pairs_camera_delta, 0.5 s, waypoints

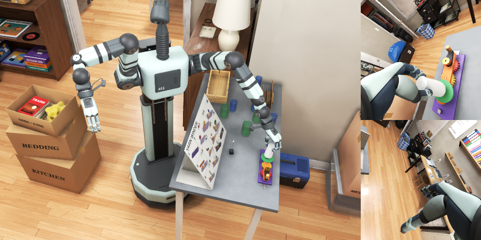R -364 8 1364, -1 71 71, 35 67 -66, 81, tips 13 -10 103, 18 89 104, 3 90 105, -11 90 102. L 468 140 1637, 0 71 71, -72 -49 49, 28, tips 13 -19 104, 21 -59 105, 4 -60 105, -8 -36 47. Base. Camera 1382, 1 -71 -71

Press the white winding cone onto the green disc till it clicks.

R: position x=+0 y=+0 z=+0 | L: position x=+0 y=+4 z=+4 grip=-14 thumb thumb_x=+2 thumb_y=-26 thumb_z=-9 index index_x=-2 index_y=+12 index_z=-3 middle middle_x=+0 middle_y=+14 middle_z=-5 ring ring_x=+0 ring_y=+0 ring_z=+0 | base forward=+0 left=+0 turn_left=+0.0
